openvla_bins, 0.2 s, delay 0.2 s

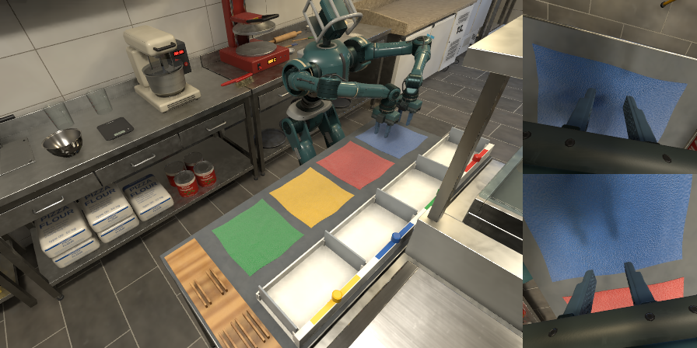R 572 -195 1379, 8 75 65, 63 47 -62, 41. L 717 -268 1462, 9 75 66, 63 47 -62, 40. Base. Camera 876, -9 -75 -65

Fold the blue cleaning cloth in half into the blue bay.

130 138 137 128 128 128 94 129 136 135 128 128 128 93 128 128 128
